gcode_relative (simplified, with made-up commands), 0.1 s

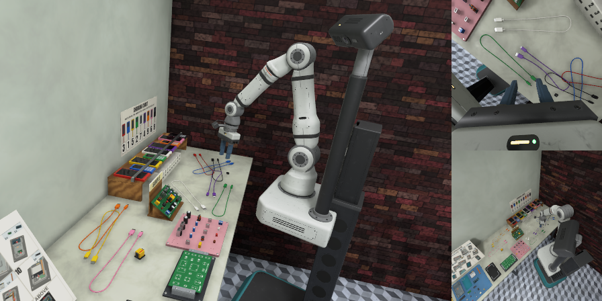R 424 11 1000, 5 9 -99, 91 -42 0, 39. Base. Camera -155 1207 1549, 40 -84 -37, -87 -47 12

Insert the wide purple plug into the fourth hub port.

G91 G1 X-1.4 Y10.5 Z-15.0 A0.7 B-0.4 C8.7 S27.8
